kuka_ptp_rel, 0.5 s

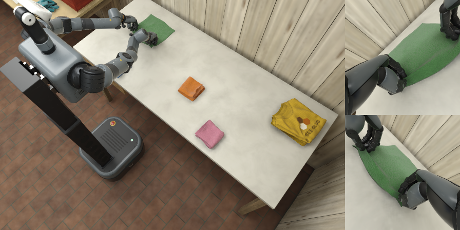R joints 55 -5 -68 28 25 -35 53, 676 77 817, 0 2 -100, 97 24 0, 0, tips 18 43 119, 25 60 123, 6 59 123, -14 58 121. L joints 38 37 -53 59 40 -33 29, 693 272 817, 1 0 -100, -99 13 -1, 0, tips 18 -42 120, 25 -60 124, 6 -58 123, -14 -58 121. Torso joints 764. Base. Camera -128 -928 2230, 30 32 -90, 66 -75 -4

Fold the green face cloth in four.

R: PTP_REL {A1 2.41, A2 -2.51, A3 -5.02, A4 -5.56, A5 7.34, A6 2.53, A7 -1.36}
R: SET_thumb({thumb_x -0.3, thumb_y 2.2, thumb_z -0.3})
R: SET_index({index_x -0.1, index_y -2.1, index_z -0.4})
R: SET_middle({middle_x 0.0, middle_y -2.9, middle_z -0.6})
R: SET_ring({ring_x 0.6, ring_y -3.2, ring_z 0.0})
L: PTP_REL {A1 0.38, A2 -0.29, A3 -0.08, A4 -0.64, A5 0.39, A6 0.07, A7 -0.37}
L: GRIP(0.0)
L: SET_thumb({thumb_x 0.9, thumb_y -3.3, thumb_z -1.8})
L: SET_index({index_x -0.1, index_y 3.8, index_z -1.3})
L: SET_middle({middle_x 0.0, middle_y 3.9, middle_z -0.8})
L: SET_ring({ring_x 0.5, ring_y 4.1, ring_z 0.1})
